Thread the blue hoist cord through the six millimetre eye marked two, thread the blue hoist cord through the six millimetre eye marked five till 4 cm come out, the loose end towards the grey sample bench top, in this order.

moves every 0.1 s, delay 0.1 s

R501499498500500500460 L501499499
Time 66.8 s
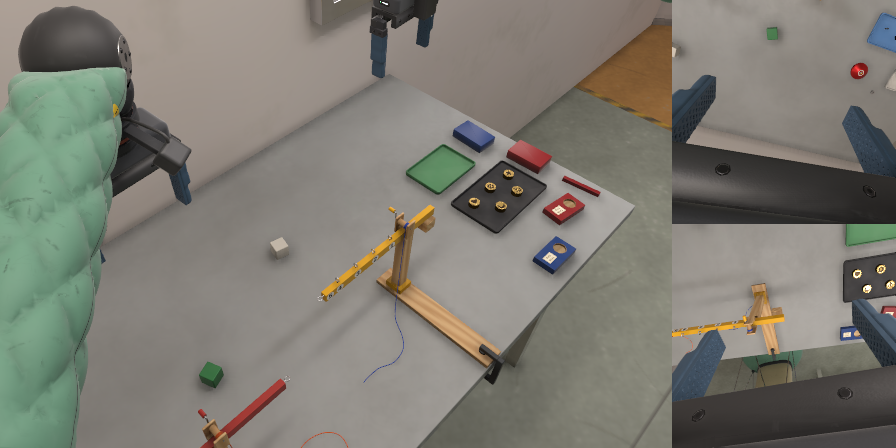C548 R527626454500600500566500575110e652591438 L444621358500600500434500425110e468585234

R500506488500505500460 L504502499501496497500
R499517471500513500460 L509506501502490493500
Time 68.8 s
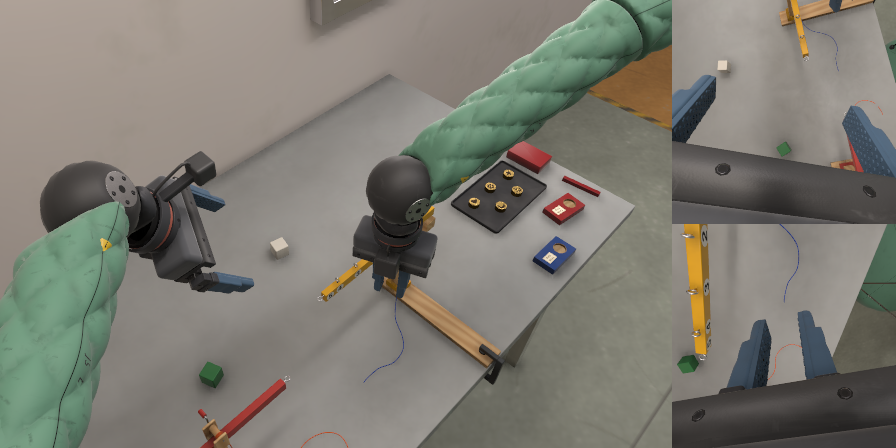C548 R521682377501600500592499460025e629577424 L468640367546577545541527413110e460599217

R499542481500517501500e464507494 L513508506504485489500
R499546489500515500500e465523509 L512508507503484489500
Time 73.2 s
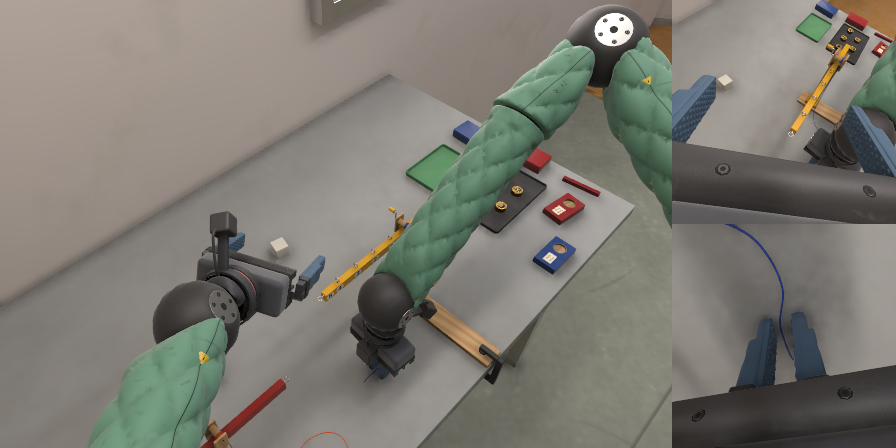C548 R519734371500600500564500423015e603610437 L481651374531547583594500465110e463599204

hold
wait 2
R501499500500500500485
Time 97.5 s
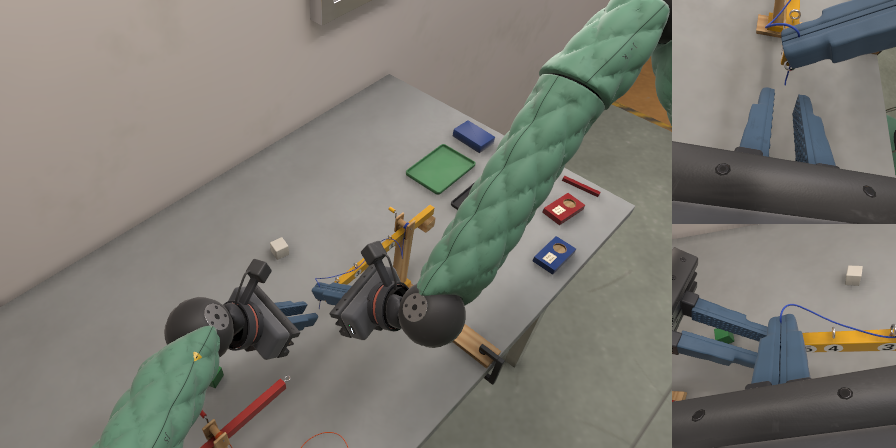C548 R492685381428547551558500582000e607581418 L489693375561560551564500423018e446631224

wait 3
R501499499 L500499501
hold
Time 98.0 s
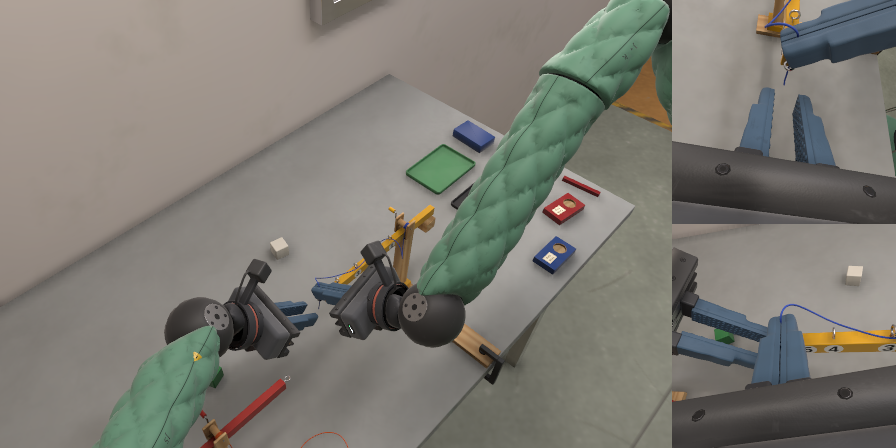C548 R492685381428547551558500582000e607581419 L489693375561560551564500423018e446631224

hold
hold
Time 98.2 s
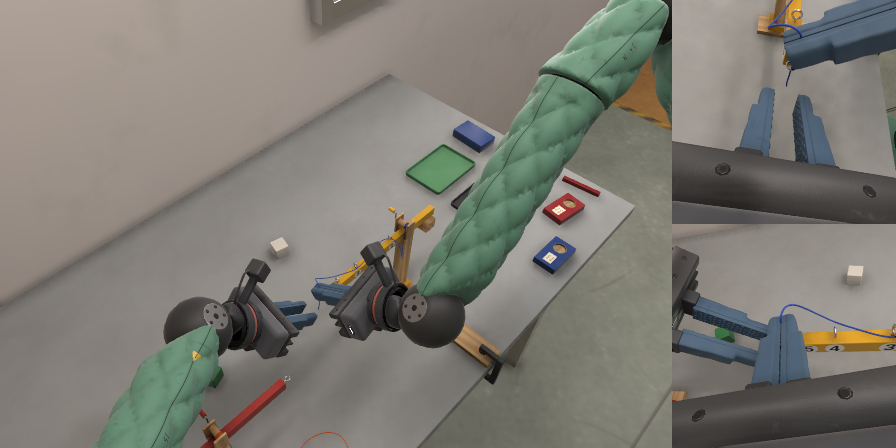C548 R492685381428547551558500582000e607581418 L489693376561560551564500423018e445631225

L506500503500505500497
L510501506500509500500
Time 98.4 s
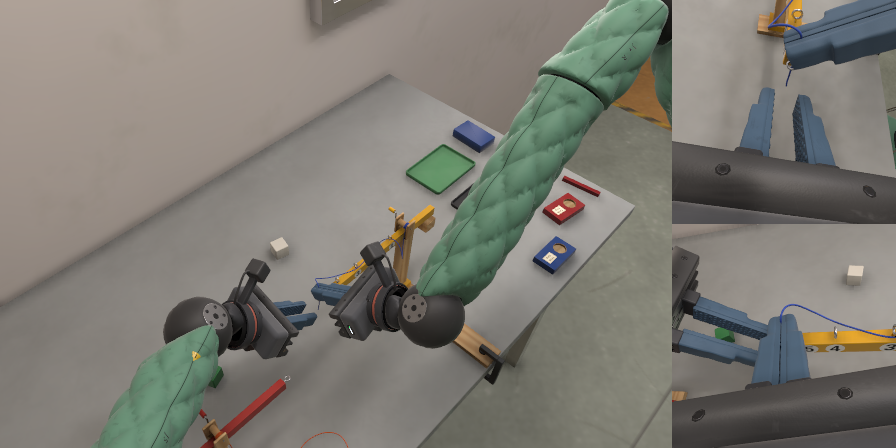C548 R492685381428547551558500582000e607581418 L489693376561560551564500423018e445631225

L511501508499508500500
L509500507500504500500
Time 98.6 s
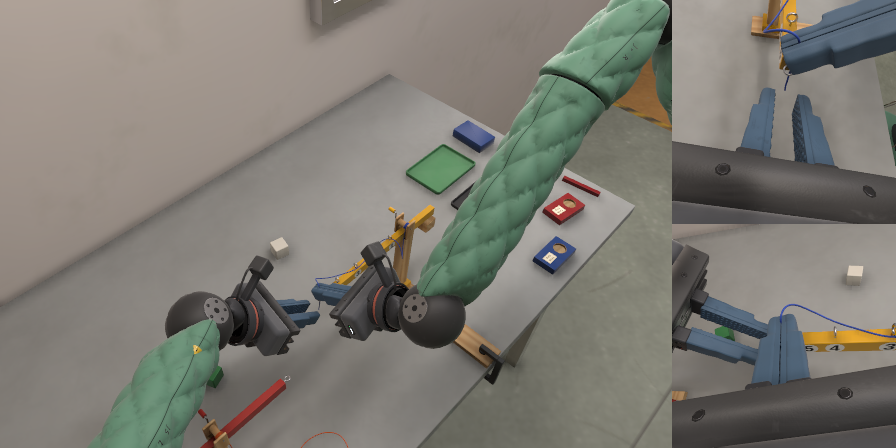C548 R492685380428547551558500582000e607581418 L491694377565560547559500419015e445632228

L509499504500502500500
L506499502
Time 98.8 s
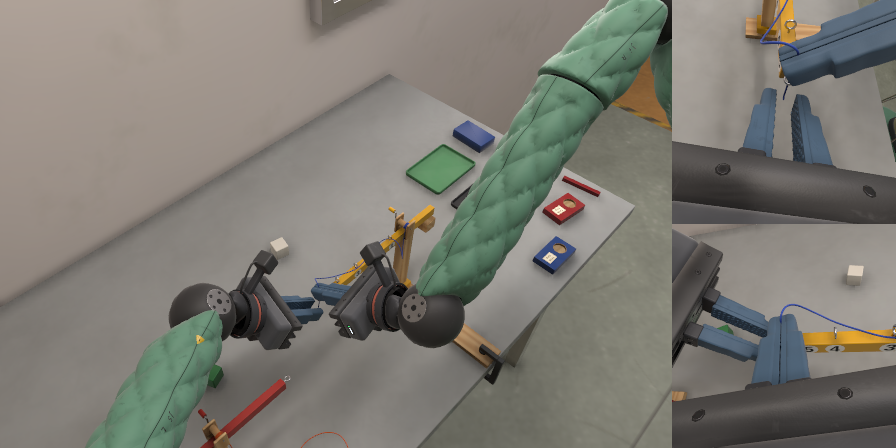C548 R492685381428547551558500582000e607581418 L492694378566560544556500417015e445633231

L504498501
R501498500
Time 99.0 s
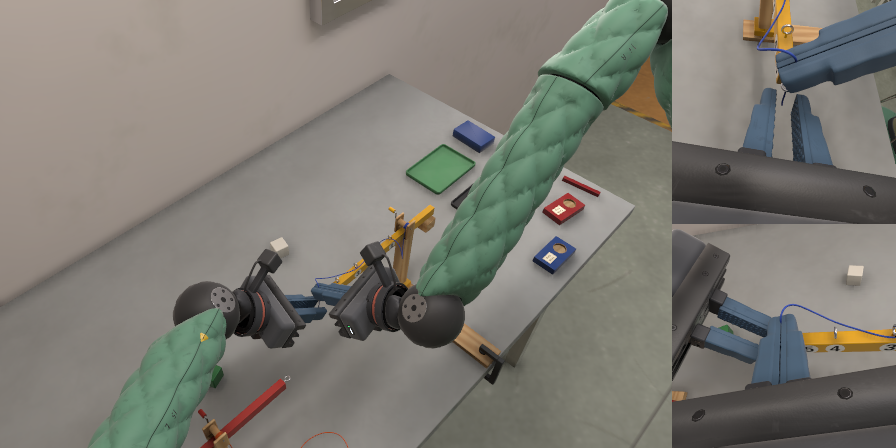C548 R492685381428547551558500582000e607581418 L493694379567560544555500417015e445633232

L502498500500500500485
hold
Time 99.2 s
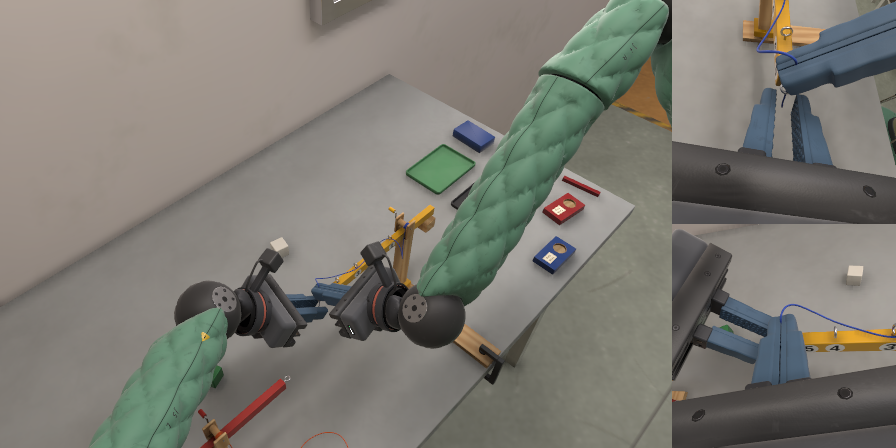C548 R492685380428547551558500582000e607581418 L494694379567560544555500417015e445633232

hold
L501499500
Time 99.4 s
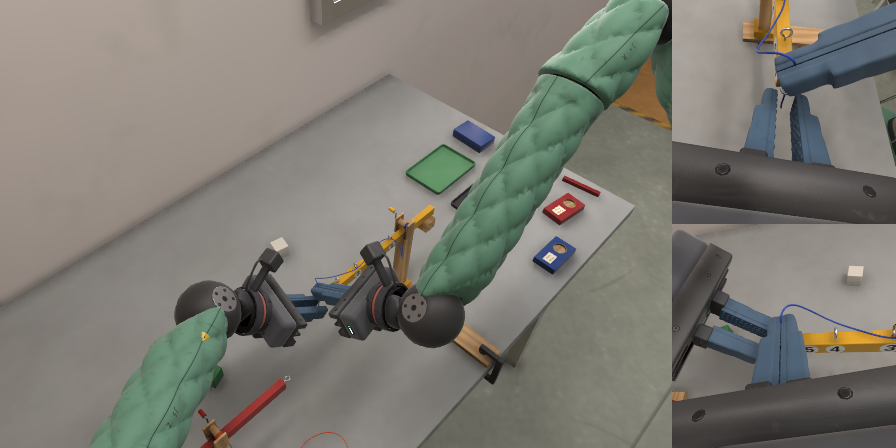C548 R492685381428547551558500582000e607581418 L494694379567560544555500417003e445633232

hold
hold
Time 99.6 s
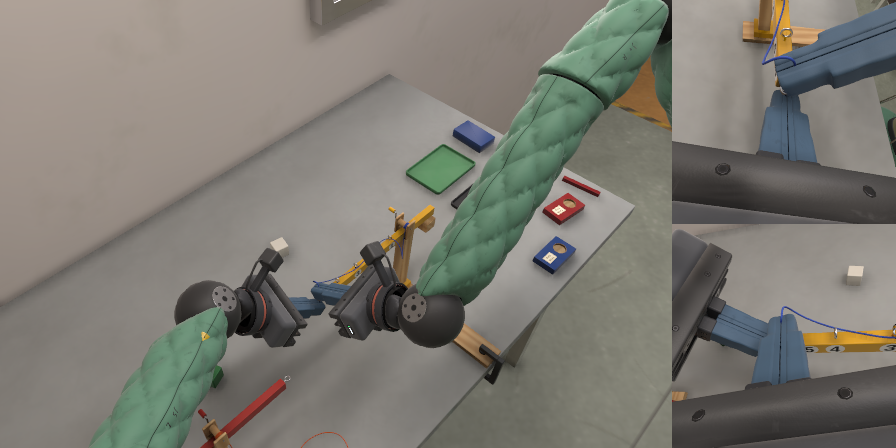C548 R492685381428547551558500582000e607581418 L494694379567560544555500417000e445633232

hold
hold
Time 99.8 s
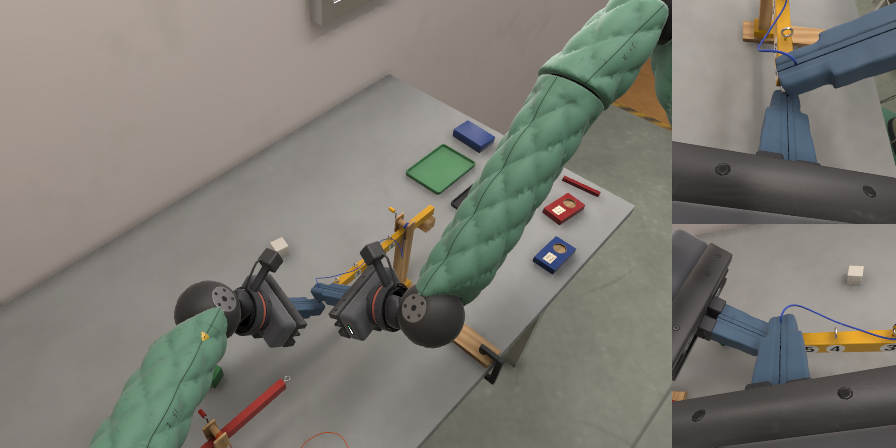C548 R492685381428547551558500582000e607581418 L494694379567560544555500417000e445633232

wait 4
R502498500500500501514
hold
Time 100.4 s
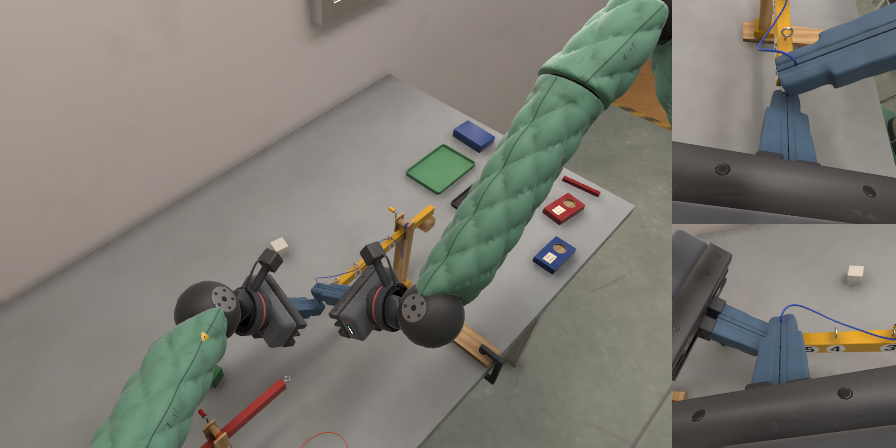C548 R492685381428547551558500582000e607581418 L494694379567560544555500417000e445633232

hold
hold
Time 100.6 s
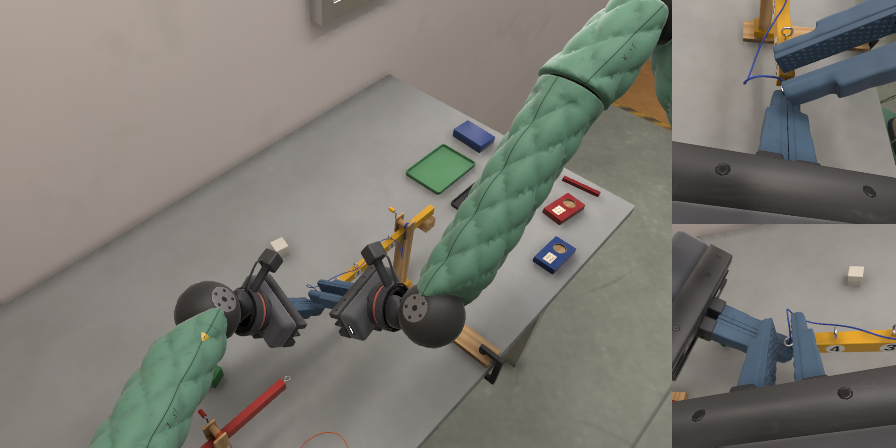C548 R492684381428547551558501582014e607581419 L494694379567560544555499417000e445633232

hold
hold
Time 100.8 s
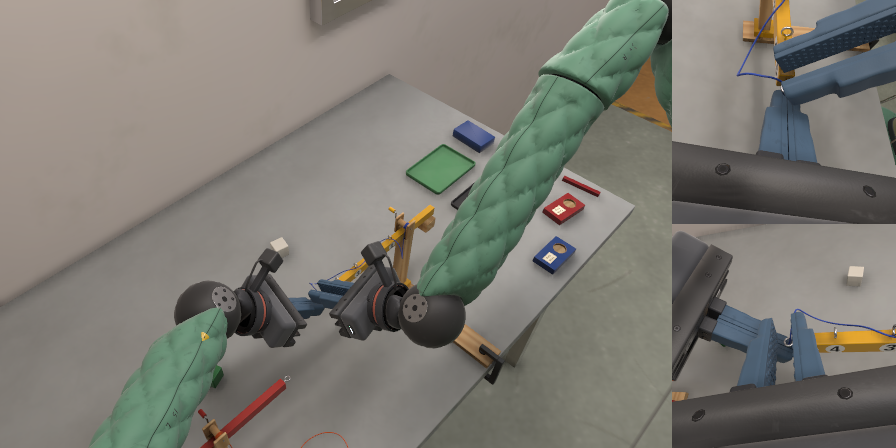C548 R492684381428547551558501582014e607581419 L494694379567560544555499417000e445633232

hold
R503498499500500499500
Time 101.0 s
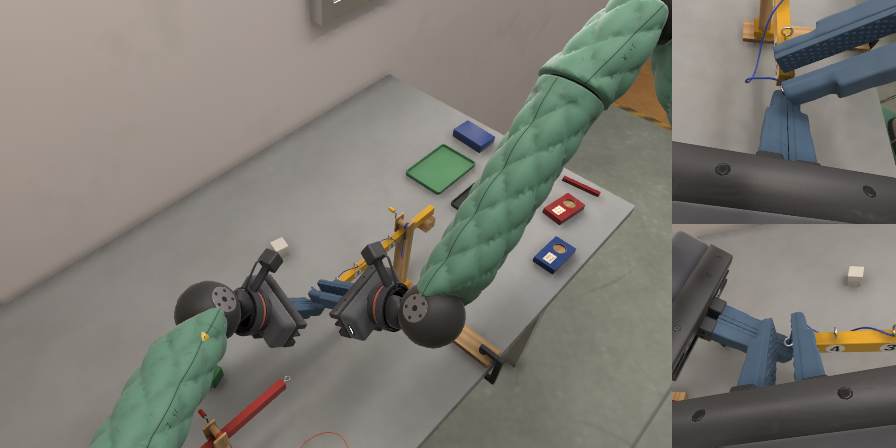C548 R492684381428547551558501582014e607581419 L494694379567560544555499417000e445633232

R506497497499500498500
R509495495498500497500e504496497 L502503500
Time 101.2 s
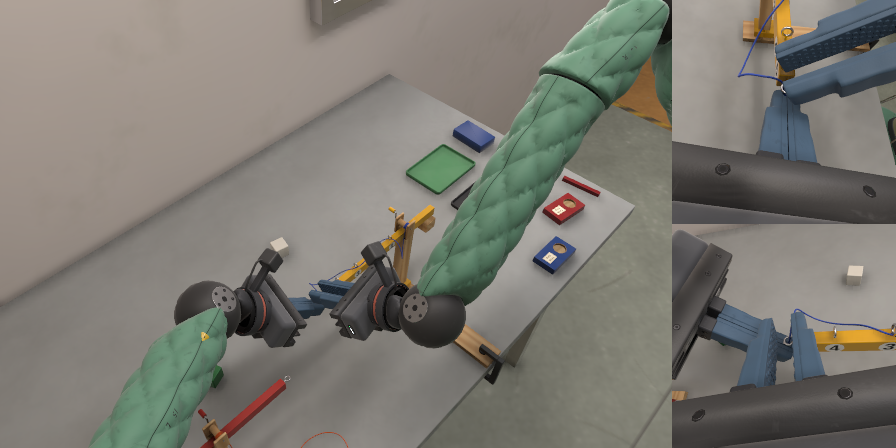C548 R493684380428548551558500582014e607581418 L494694379567560544555499417000e445633232

R511495493496500496516e506494497 L502508500e499506507
R512494492496500495500e507495498 L501511500
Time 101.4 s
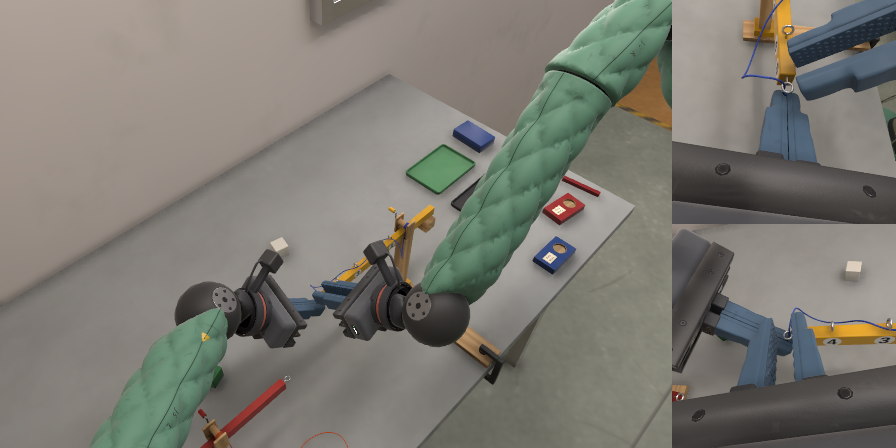C548 R494684379429550550558500582014e609579418 L494695379567560544555499417000e444633232

R513494492496500494500e507495499 L501510500
R514496492495500492500e508494499 L501512500
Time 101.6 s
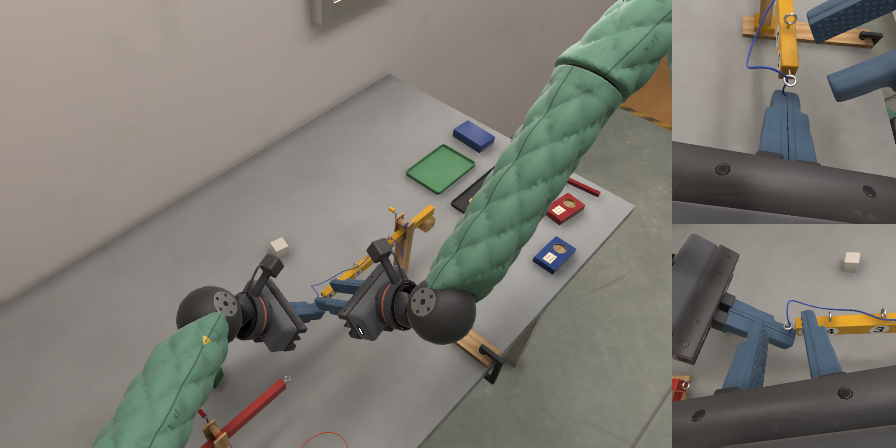C548 R497683377431554548558500582030e611577417 L494698379567560544555500417000e444634232

R515497491493500491500e509494498 L502511500
R510497493495500494500e505498500
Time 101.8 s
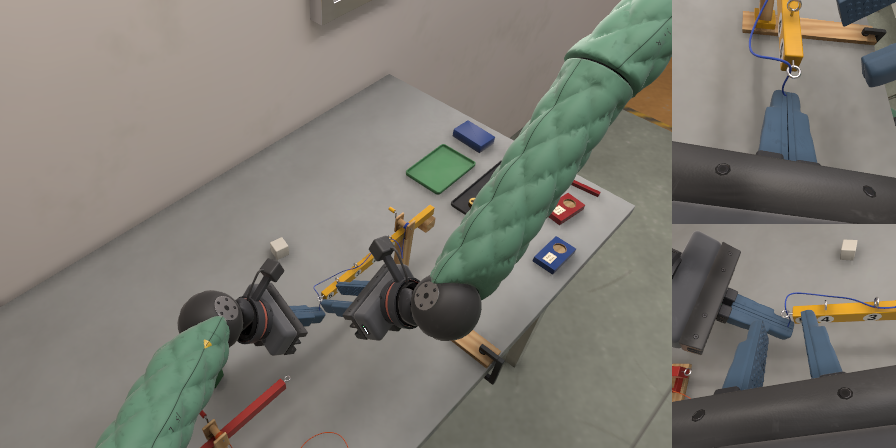C548 R499682376435560546558500582030e613575416 L494700379567560544555499417000e444635233

R505498497498500497500 L502501500
hold
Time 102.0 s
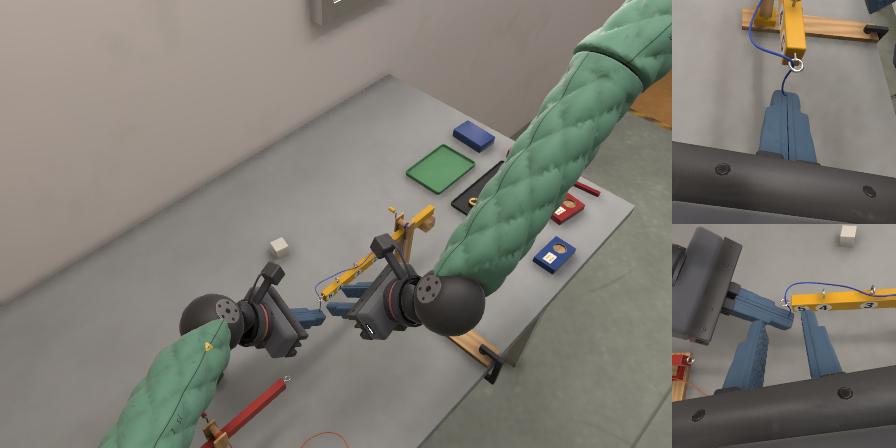C548 R501682374437564544557500582030e616573415 L494701379567560544555500417000e444636233

hold
L501499500
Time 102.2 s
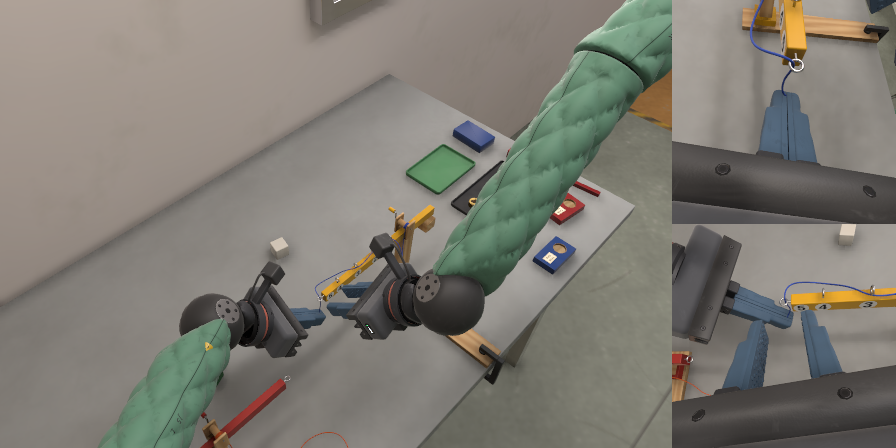C548 R501682374438565544558500582030e616573415 L494701379567560544555499417000e444636233

hold
R502497500500500500540 L501498500500500501524
R505495498498500498500
R507492496496500495500
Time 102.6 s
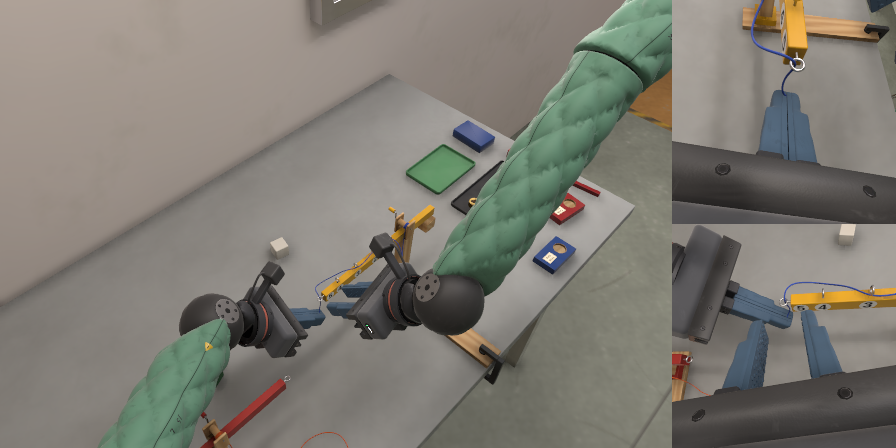C548 R501682374438565544558500582030e616573415 L494702379567560544555500417000e444636233

R508490495496500494500 L502499500
R508490495496500494500 L500498499
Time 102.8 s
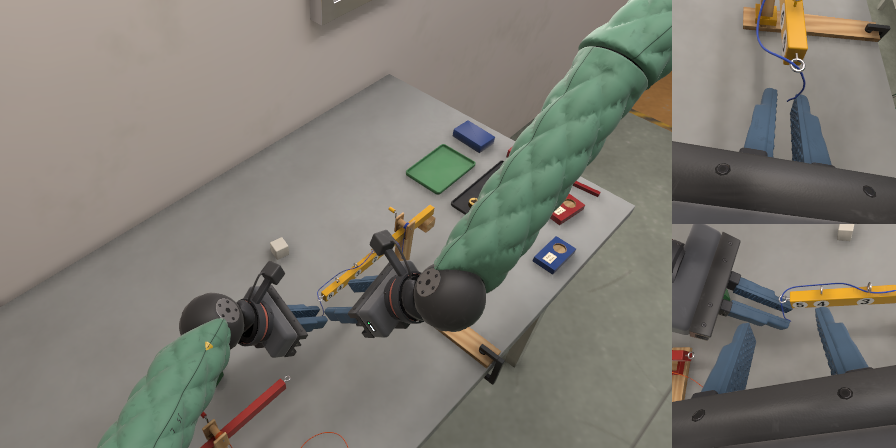C548 R502681374440568542558500582064e618572415 L494701379566561544555500417023e444635233

R509491495495500494500 L495493495
R509491495495500493500e506497500 L489487492
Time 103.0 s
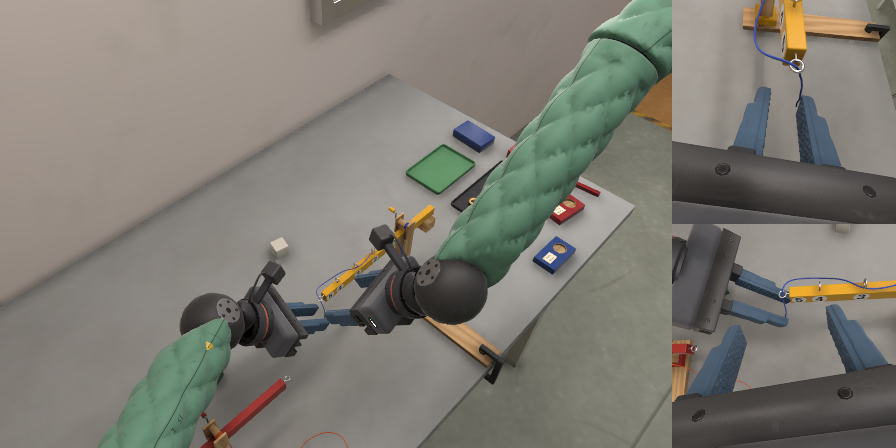C548 R504679373443571540558500582070e620571414 L494701379566561544555500417024e444635233

R509490495495500493500e505497499 L485482489
R508490494496500494500 L484478488500500500526
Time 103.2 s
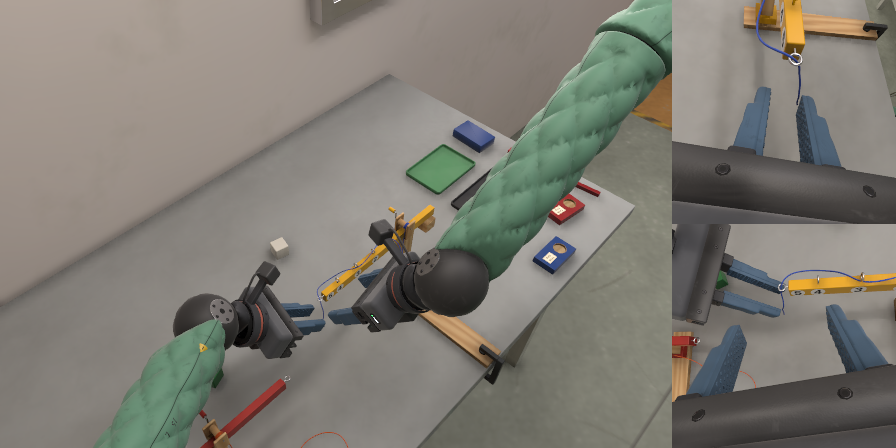C548 R505677372446575538558500582070e623570414 L491699377566561544556500417024e444635231

R508491495496500494500 L486470490
R508491496496500494500 L487461492e503491491
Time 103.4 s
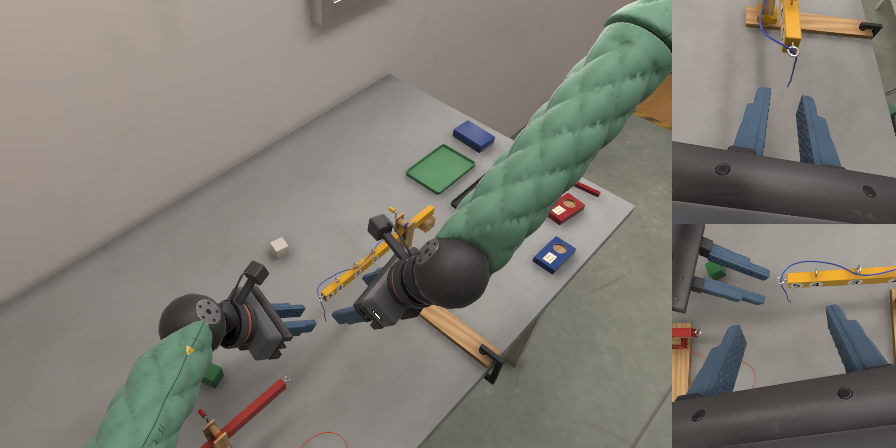C548 R507675370450579535558500582070e624568413 L488695375566560544556500417024e444634227

R506493497497500496500 L489455493e504487493
L490452492e505486494
